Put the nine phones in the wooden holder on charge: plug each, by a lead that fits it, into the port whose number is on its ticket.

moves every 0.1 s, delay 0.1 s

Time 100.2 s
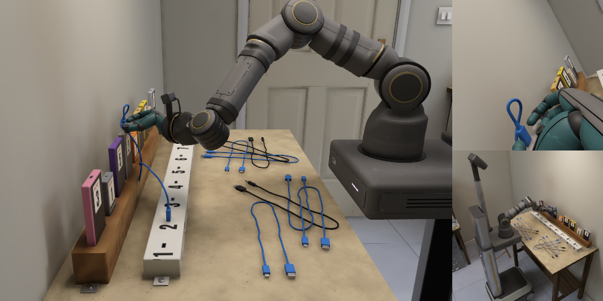C519 R446564473402520497496495600014t514520592i514559591m505536561e539510489

R547490502496507485500t500501499i500499500
R553491500493511478500
R557494498489515475500t500501500
R559497494486517474500
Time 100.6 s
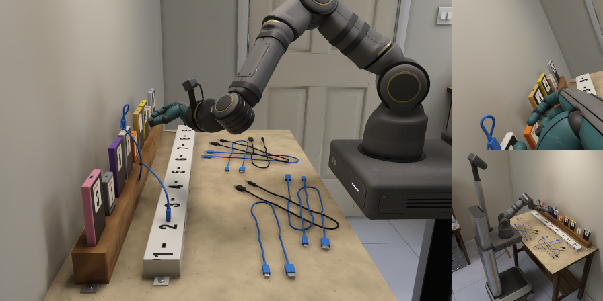C519 R461561474406533502502500600014t514520590i514558591m505536563e547499491

R557503484482520475500e517485502
R554507473479523477500e505496499
R548512461477526479500e490508494
R542515451476528482500
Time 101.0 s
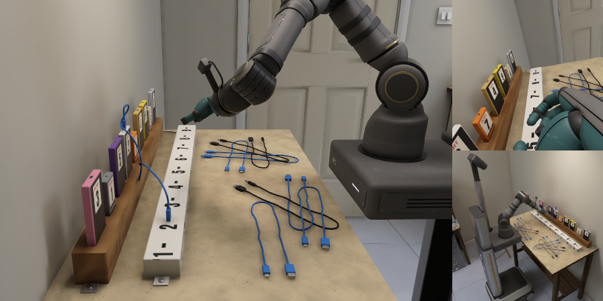C519 R483563469422561513529517594013t514521591i514558591m505536563e553493491

R537518446476530484500
R535519443477531486500
R534520443478532486500
R534519442478532487500
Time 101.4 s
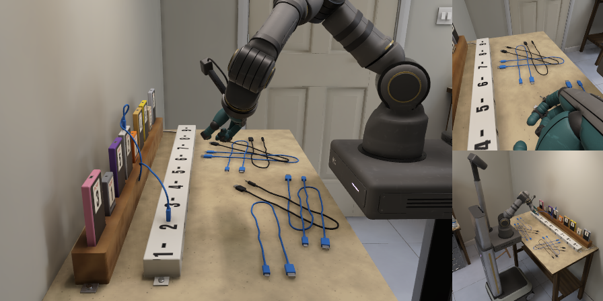C519 R496569452439578518562532572013t514521591i514558591m505536563e546500485

R534519443478531486500
R534520443477530485500
R534520444477527484500
R534520444476524483500e485527498
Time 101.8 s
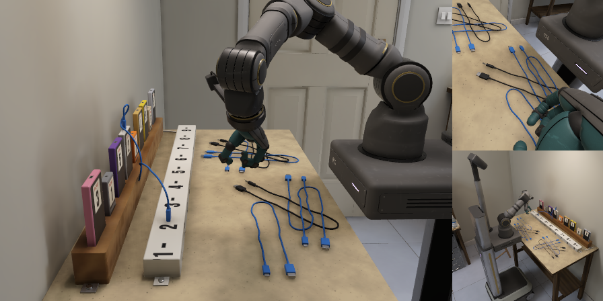C519 R507575435456589516584534542013t514521591i514558591m505536563e541506481

R534520445474519481500
R533521446472515479500
R531527450471511478500
R527535456470507478500e484549512
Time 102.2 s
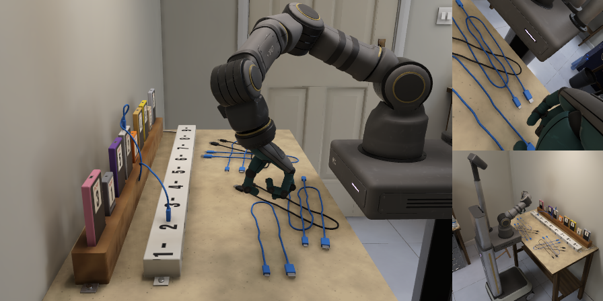C519 R519583416478598498597522512013t514521591i514558591m505536563e537515480

R519543468473504481500e485559514
R512545480478502485500e489558513
R506533491486501491500e494541509
R502518497e498520505
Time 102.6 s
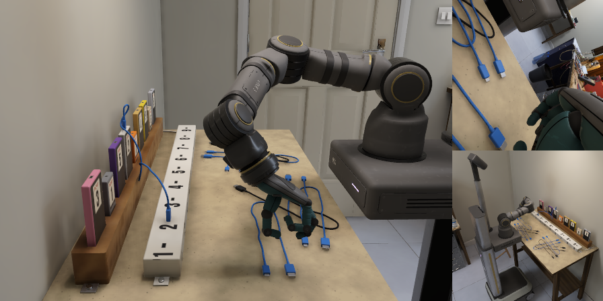C519 R528595403500595470600501502013t514521591i514558591m505536563e532532484

hold
hold
hold
hold
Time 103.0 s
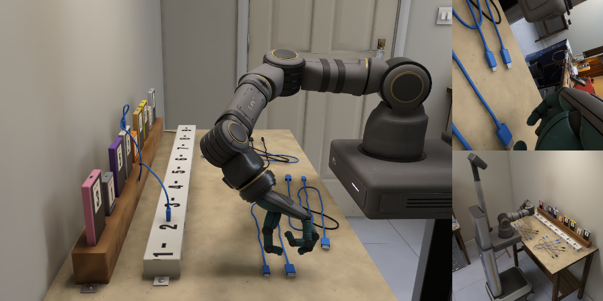C519 R528600402503593464600498502013t514521591i514558591m505536563e531537485

R503506502500499500500
R505512502499498500500
R505515502
R502514502
R501513502
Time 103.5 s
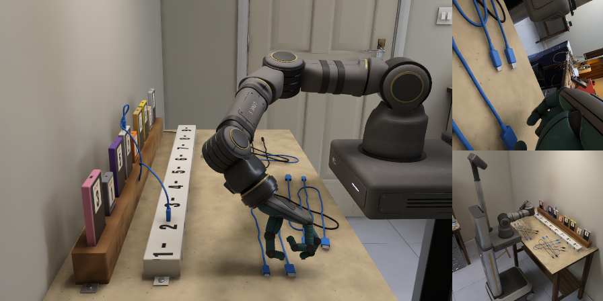C519 R530603402504593464600498504013t514521591i514558591m505536563e531539485

R500512501
R501509501
R502506500
R503504501
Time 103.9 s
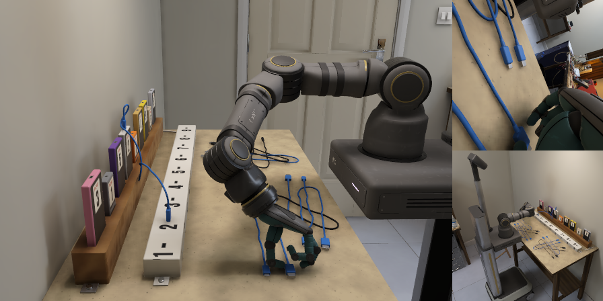C519 R530608403504593463600498504013t514521591i514558591m505536563e531541485

R503504501
R502503501t501500500
hold
hold
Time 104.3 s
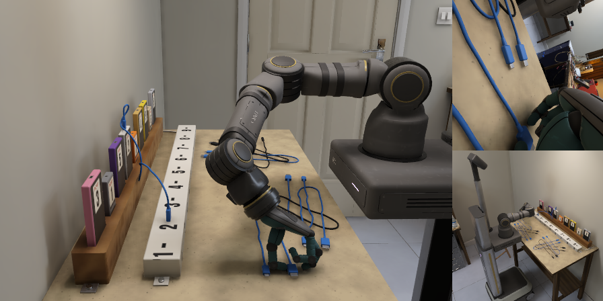C519 R531608403503593463600498504013t513521590i514557591m505536563e531541485

Rt501502500i500498500
Rt501505501i500496501
hold
Ri500496501
Rt501502500i500495500
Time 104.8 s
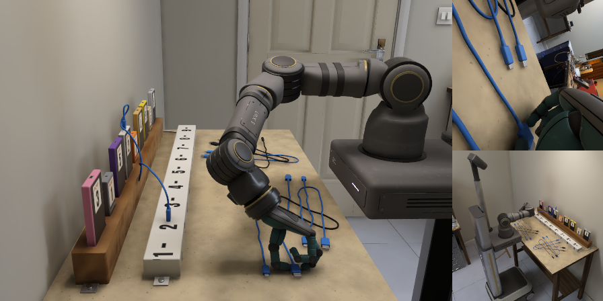C519 R531608403504593463600498504008t514525591i514555591m505536563e531541485

Ri501495500
Rt501502500i501495500
Rt501499500i500499500
Rt501502498i500497498m500500498
Rt501505497i501494497m500500497
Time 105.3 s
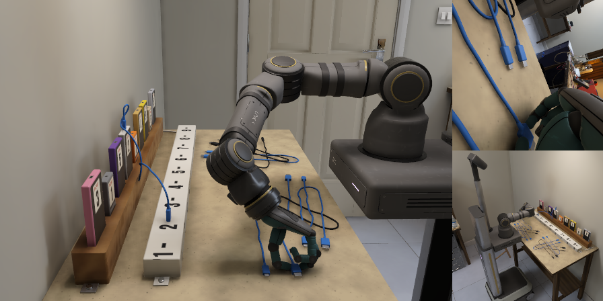C519 R531608403504593463600498504005t514526590i515552591m505536563e531541485

Rt501506498
Rt501506498i501494498m500500497
Rm500500497
Ri501493498
Rt501506498m500500497
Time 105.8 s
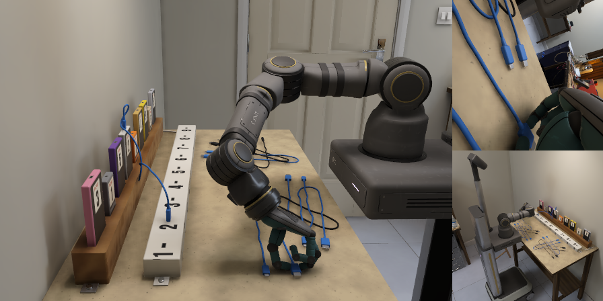C519 R531608403504593463600498504005t514526589i515551590m505536557e531541485

hold
hold
R499490501502499501500t502509496i502491496m500500498
R498478503504498504500
R495467508509494512500t501509497i501491496m500501498
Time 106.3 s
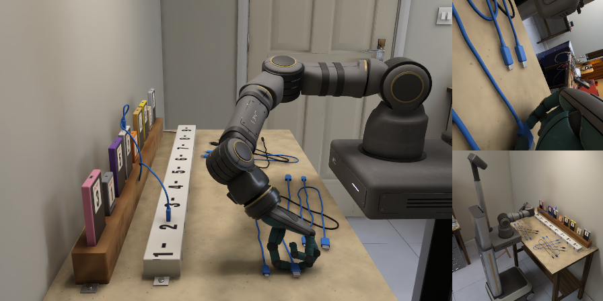C519 R531607403503593465600498504005t515526590i516551591m506536555e531540485

R491465516515489520500t500506498i500495498
R486471524519485526500t500505498m500501499
R482479530521483529500t500506497i501494497
R479486535521481529500t501507497i502493496
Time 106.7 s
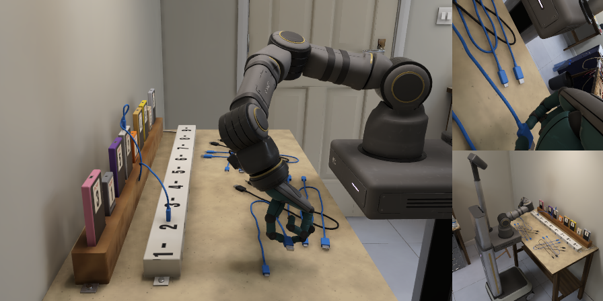C519 R526596410481596482595523521005t514526590i515551591m505538553e533524482

R477490537522479528500t501508497i502492496
R477493538523478526500t501509496i502491495
R476494538523478525500t501510496i501490495
R477495538524478524500
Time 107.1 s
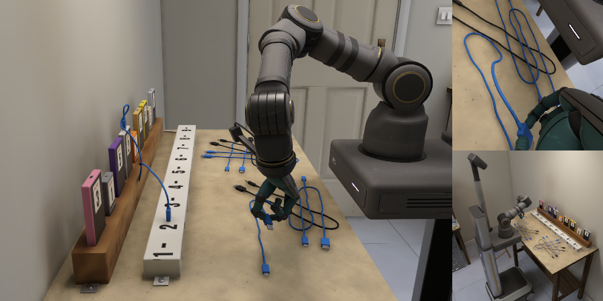C519 R518593421457590495579540547005t514526590i516550591m505538553e537515480

R476495539525478523500t501511496
R476495539526478523500e509486490
R476495540527478523500
R475495541527478523500
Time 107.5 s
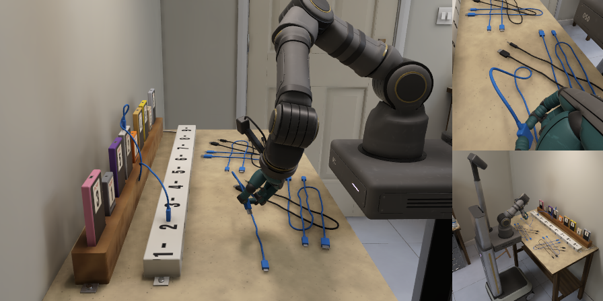C519 R509591434434575505552541575005t514527590i515551592m505538553e541508477

R474496543527479523500
R473496545527479523500
R471497547527479522500
R466502546526478522500
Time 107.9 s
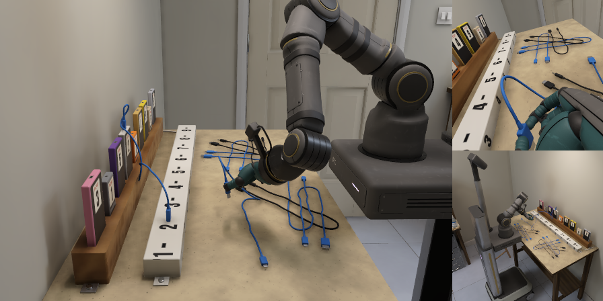C519 R500589448415553506521524595005t514527591i515551592m505538553e543505474

R465507542524479520500
R474508529517485514500
R486505516e493512501
hold
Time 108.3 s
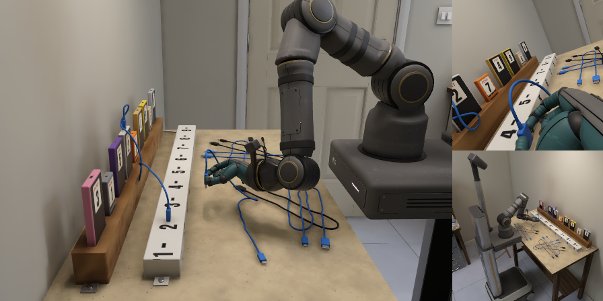C519 R489590460406533497498502600005t514527591i515551592m505538553e541508472

R499501503t501507496i501492496
Rt501504498i501495498
hold
hold
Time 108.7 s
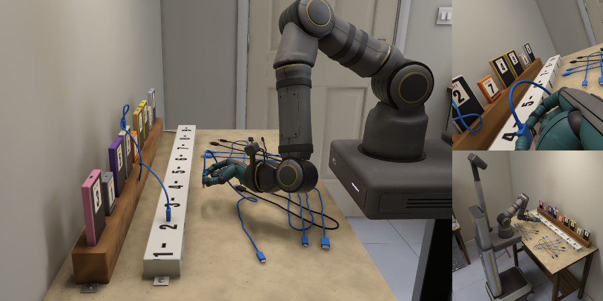C519 R488590461405532497496500600005t514526590i515551592m505538553e540509473

R491500496501500499500t500506497i501494497
R481501490501500498500t501509496i502491495
R474501486t501510495i502490494
R473501484500501498500t501511495i502489494
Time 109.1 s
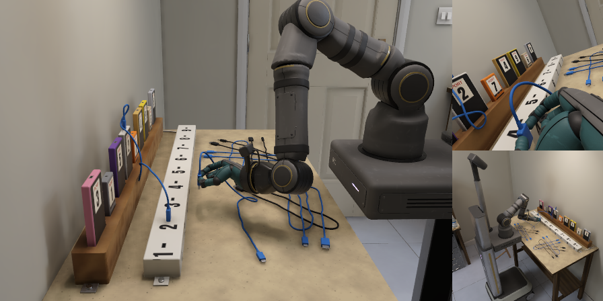C519 R484591458406534497497499600005t514526590i516550592m505538553e540511472

R472501484500501497500t501512495i502488494
R473501485i502489494
R478503490
R483505495t502514493i501486492
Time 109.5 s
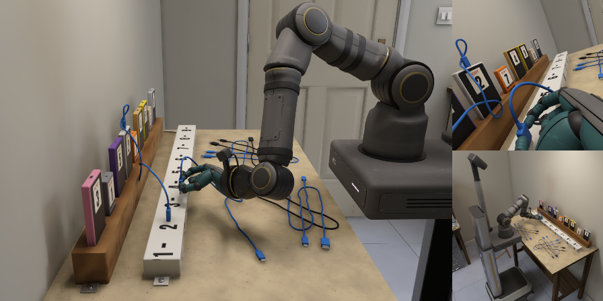C519 R476591453407536498498499600005t514527590i516550592m505538553e539514470

Rt501511495i501489494
R495502500
hold
hold
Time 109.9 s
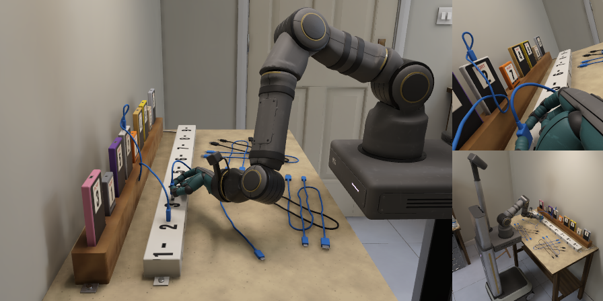C519 R472593452407536498498499600005t514526591i515550592m505538553e538516469

R500500501
hold
R501500501501500499500
R501500501501501499500
hold
R501501500500501500500
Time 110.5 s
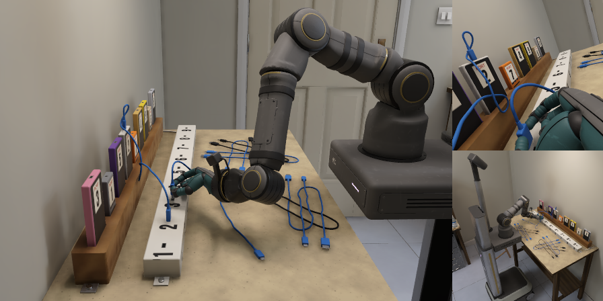C519 R473593452407537499498498600005t514526591i515550592m505538553e538516469

R501502500
R501504500
R500504501
R499503501
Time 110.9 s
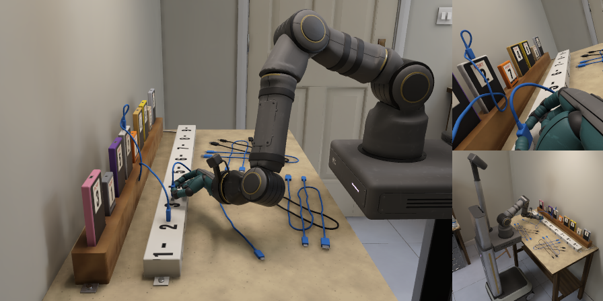C519 R473594452407537499499499600005t514526591i515550592m505538553e537517469

R499502501501500500500
R499502501t501513494i503487492
R499502501501500500500t501515492i503485490
Rt502518491i504483489
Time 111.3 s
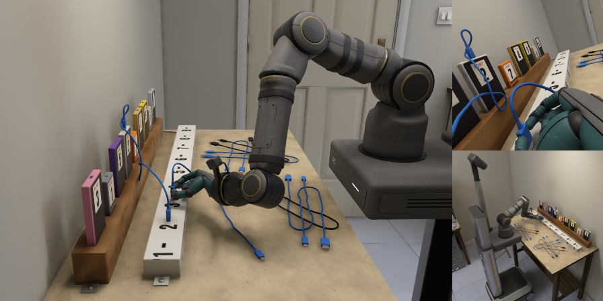C519 R473594452407537500499498600005t514526591i515550592m505538553e537518468

Rt502520489i504482487
Rt502521487i504480485
Rt503522486
hold
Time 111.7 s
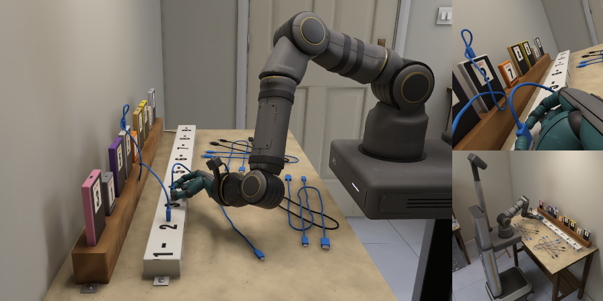C519 R473594452407536500499497600005t515526591i515550592m505538553e537518468

R499502501
R499503501500500499500
R499504501501499498500
R499505501
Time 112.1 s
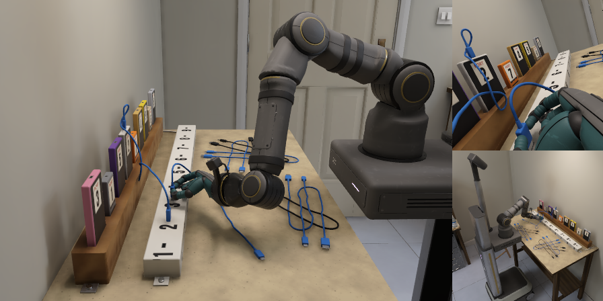C519 R473595452407537500498497600005t516527591i516551592m505538553e537518468

R499506501502499499500
R499506501502499499500
R499507501
R499507501502500500500
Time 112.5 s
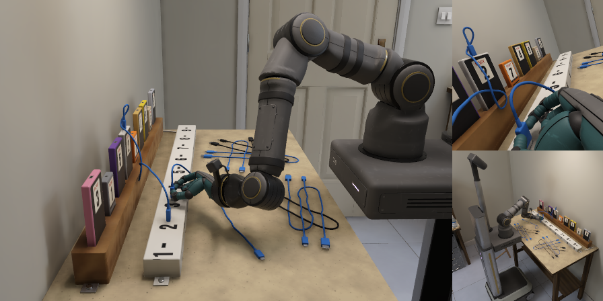C519 R473595452407538499497495600005t517527591i516551592m505538553e537518468

R499507501
R499507501
R498508501500500499500
R498509501t499522487i505479484
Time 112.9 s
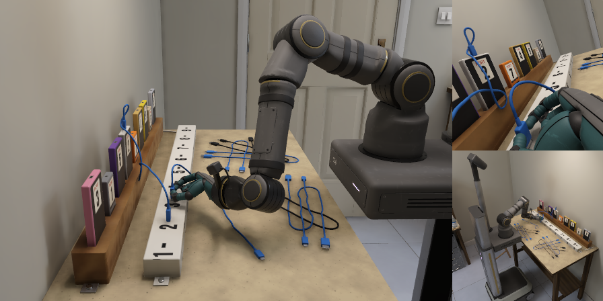C519 R473596452407537500497494600005t518527590i516551592m505538553e537519467

R499509501
R499509501t500522486i505479485
hold
R499507500
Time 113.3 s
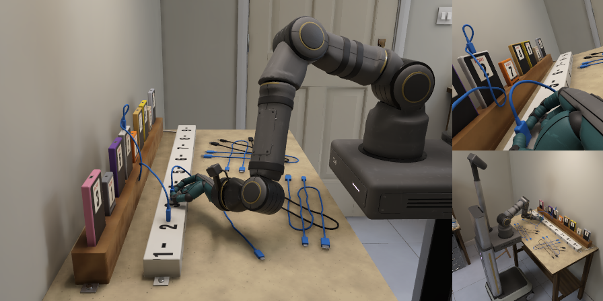C519 R473597452407537500497494600004t518527590i515550592m505538553e537520467

hold
hold
R499503500497500499500t499517491i504484490
R499499500495500499500t499506497i501494497
R499497500493500499500t500499500i500501500
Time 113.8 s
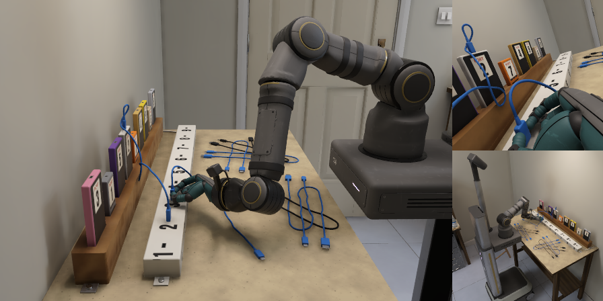C519 R473597452407538499497495600004t519527590i515550592m505538553e537520467

R500495501493500499500t500498500
R510493502494500500500i500502500
R521491502t501497500i500502500
R527491503495498500500t499495500i499506500m500500501
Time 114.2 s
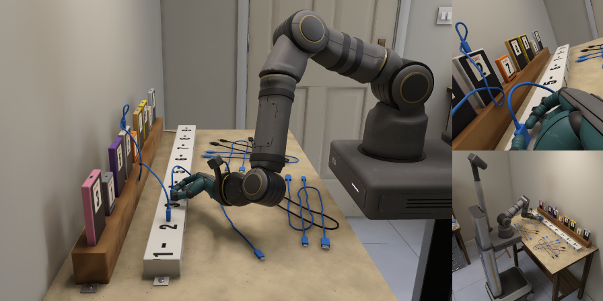C519 R474596452408538496497502600007t518525590i515552592m505538553e537517469

R526492505492494499500t497496500m500499505
R520494506484487497500m500500505
R514496507477482494500t497500500m500500505e517465538
R510497507473478490500m500500505
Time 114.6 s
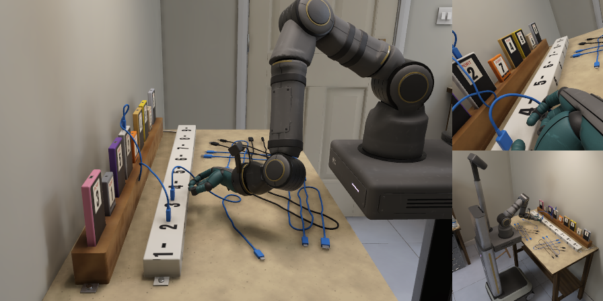C519 R482593453409539483488515598014t516521590i514558592m505537557e540509473

R508497507473478487500
R508497506475479485500
R507497506478480483500m500500501
R507497506481482481500
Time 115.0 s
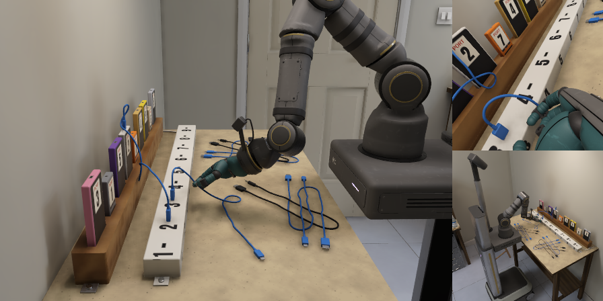C519 R485592454423541451470546584014t515521590i514558592m505537562e548497488

R506497506484484480500
R506497506487487478500
R506498506489489477500
R505497505492491478500
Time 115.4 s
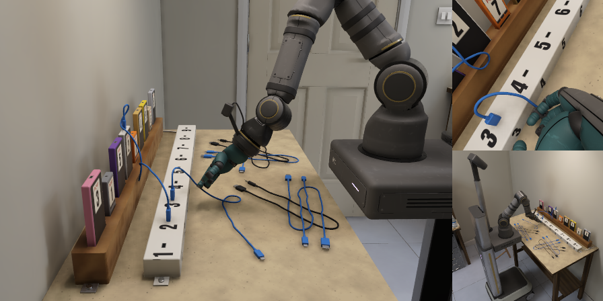C519 R488592455444546431471567569014t515521590i514558592m505537562e558490496

R505497503494493479500
R505495502495495480500
R504494501497497479500
R506493503499500476500
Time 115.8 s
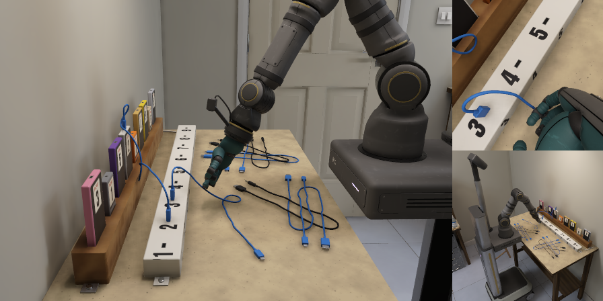C519 R491591456463553424486578561014t515521590i514558592m505537562e562486485

R508494504503504472500
R510494506507508469500
R511495507510513467500
R511495507513517467500
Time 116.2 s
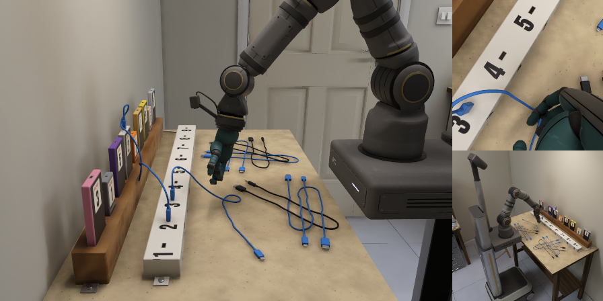C519 R494589457478567429516575565014t515521590i514558592m505537562e562487475

R511494507515521468500
R512495506516523470500
R512495506517525471500
R511497505517526473500
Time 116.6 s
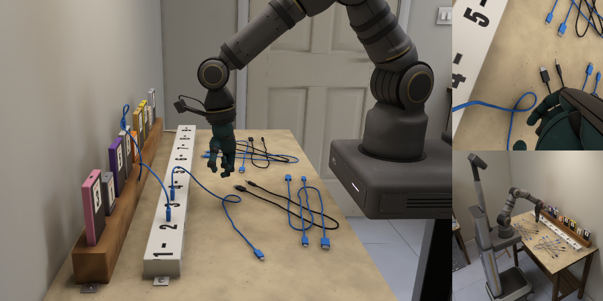C519 R499588460489584446556550566014t515521590i514558592m505537562e557491469

R510498504518527473500
R510501504518527474500
R509504504517526475500
R508511503515522478500
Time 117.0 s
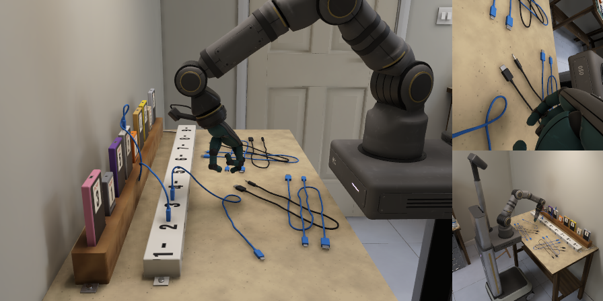C519 R502588462500594465582520554014t515521590i514558592m505537562e551498465

R505516503512517483500
R503514502507510489500
R502508501
hold
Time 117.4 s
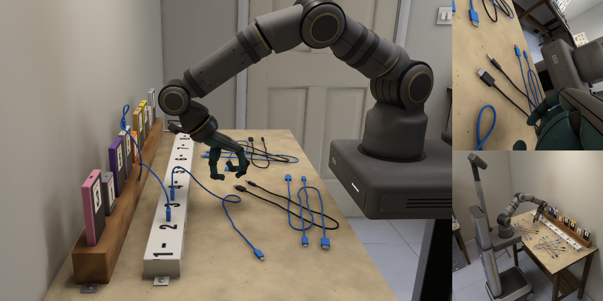C519 R504593463512596477592497538014t515521590i514558592m505537562e543509463

hold
hold
hold
B498507500
B496520500
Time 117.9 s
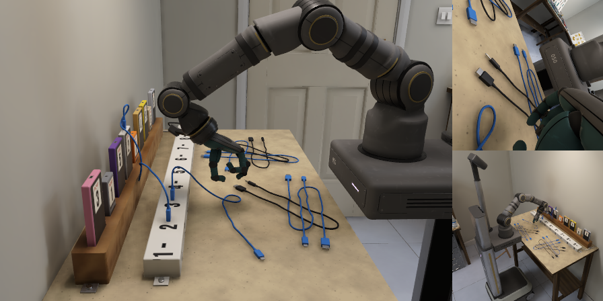C519 R504593463513596476592497538014t515521590i514558592m505537562e543509463

B493534500
B490545500
B489553499
B488558499
